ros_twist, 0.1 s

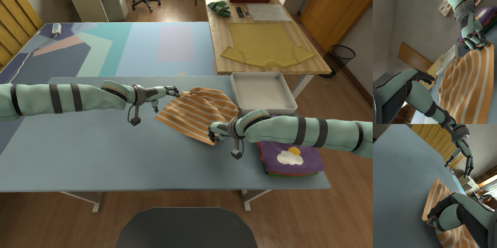R 414 -104 832, -1 0 -100, 67 74 0, 0, tips 9 38 102, 19 41 104, 3 48 106. L 534 72 899, 28 -27 -92, -47 80 -38, 81, tips 13 10 103, 18 -89 104, 4 -90 105. Base. Head 0 50. Camera 126 0 1371, 55 0 -83, 0 -100 0

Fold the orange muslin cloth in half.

right_twist: {linear: {x: 0.000, y: 0.000, z: 0.000}, angular: {x: 0.00, y: 0.00, z: 0.00}}
right_gripper: {position: 0.000}
right_thumb: {thumb_x: 0.000, thumb_y: 0.000, thumb_z: 0.000}
right_index: {index_x: 0.000, index_y: 0.000, index_z: 0.000}
right_middle: {middle_x: 0.000, middle_y: 0.000, middle_z: 0.000}
left_twist: {linear: {x: 0.062, y: 0.041, z: -0.039}, angular: {x: 0.26, y: 0.52, z: 0.97}}
left_gripper: {position: 0.081}
left_thumb: {thumb_x: 0.000, thumb_y: 0.000, thumb_z: 0.000}
left_index: {index_x: 0.000, index_y: 0.000, index_z: 0.000}
left_middle: {middle_x: 0.000, middle_y: 0.000, middle_z: 0.000}
cmd_vel: {linear: {x: 0.000, y: 0.000}, angular: {z: 0.00}}
head: {pan: 0.00, tilt: 0.00}
